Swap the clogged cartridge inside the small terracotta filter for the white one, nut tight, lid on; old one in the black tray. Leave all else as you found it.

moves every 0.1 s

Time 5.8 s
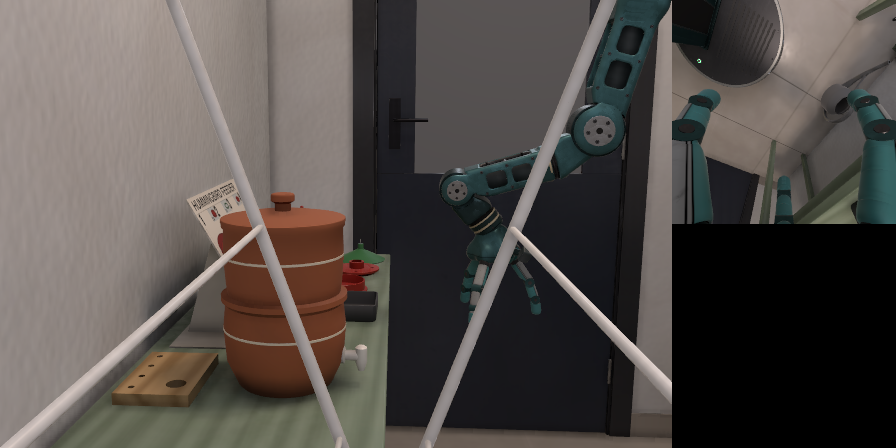C509 R575596572500600500400500508148t500416653i573542653m427542653e616511562

hold
R491500498500496500500t500506500i495497500m505497500
R478499495500491500500t500512500i490494500m510494500
R464496493500485500500t500511500i490494500m510494500
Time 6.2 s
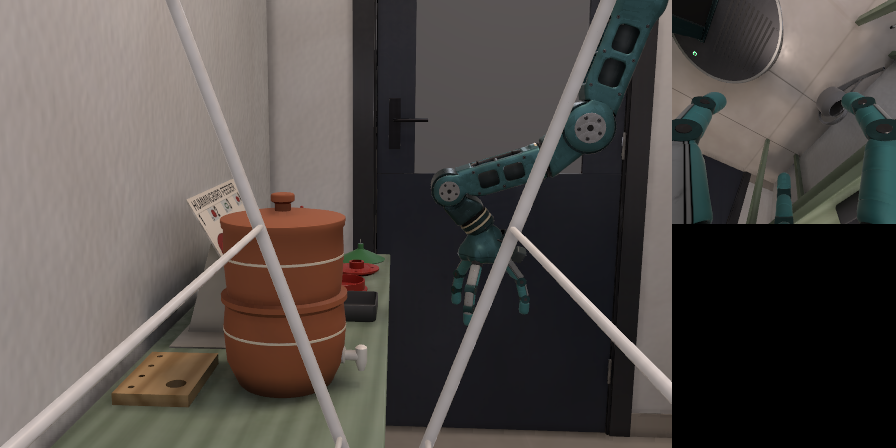C509 R569595570500600500400500498134t500425653i565538653m435538653e612510562

R454493492500479500500t500509500i491495500m509495500
R450487492500474500500t500506500i491495500m509495500
R451479494500471500500t500505500i491495500m509495500
R455471496500469500500t500505500i491495500m509495500
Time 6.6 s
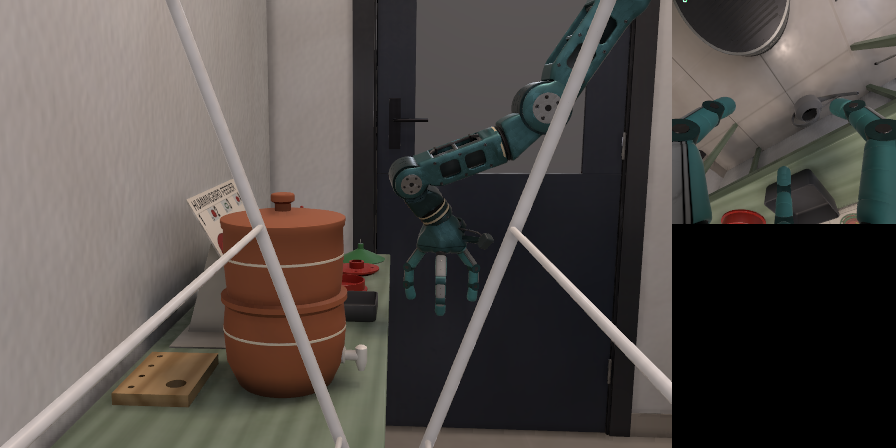C509 R547588567500600500409500459112t500433653i555532653m445532653e591501560

R461464498500468500500t500507500i491495500m509495500
R467461499500468500500t500508500i491495500m509495500
R472459499500468500500t500508500i490494500m510494500
R475457498500467501500t500508500i490494500m510494500
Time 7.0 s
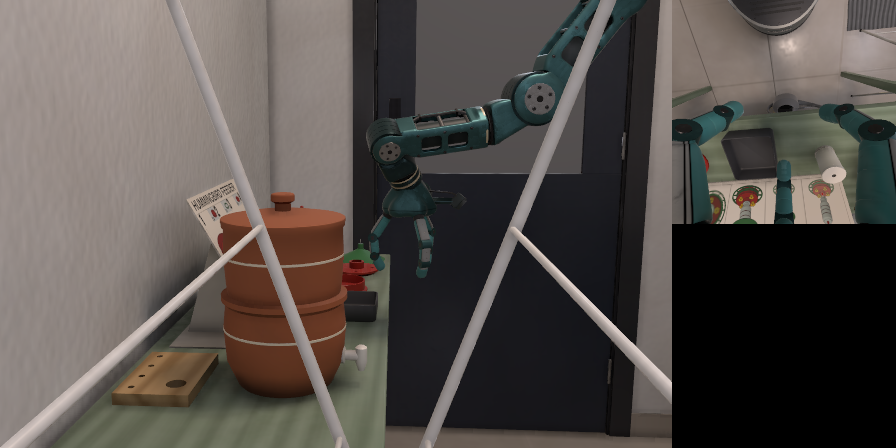C509 R533571567500600499440500420089t500442653i544525653m456525653e586497557

R479457498501467500500t500508500i490494500m510494500
R481457497501467500500t500508500i490494500m510494500
R482457496500467500500t500508500i495497500m505497500
R484457494500467500500t500511500i495497500m505497500
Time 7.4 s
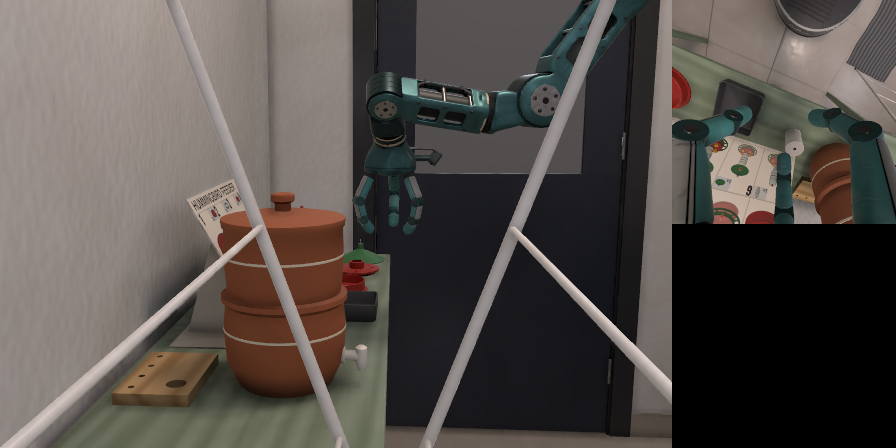C509 R524551565500600500486500401068t500452653i534520653m466520653e587498554

R484457492500467500500t500512500
R485457490500467500500t500504499i493496498m507496498
R484457488500467500500t500513496i481489493m519489493
R483456485500467500500t500503499i498499499m502499499
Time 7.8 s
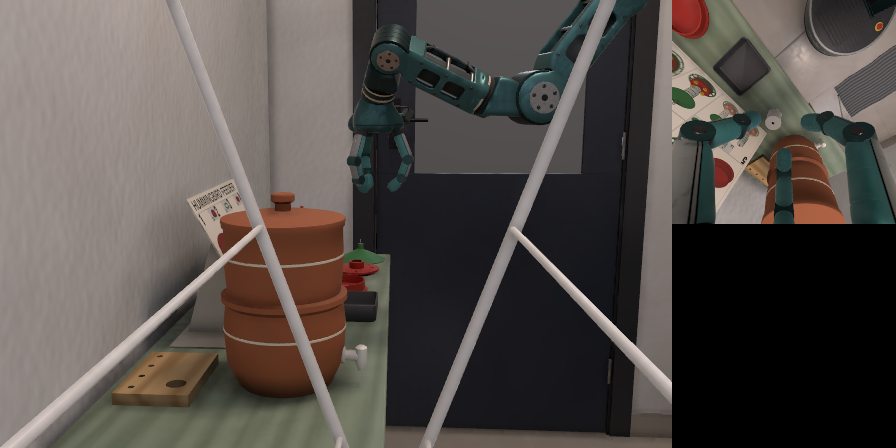C509 R517532560500600500535500406041t500465651i522513650m478513650e586497552

R483456481500467500500t500510498i493496498m507496498
R481458476500467500500t500497502i510506503m490506503
R480461471500469500500
R479470467499472500500
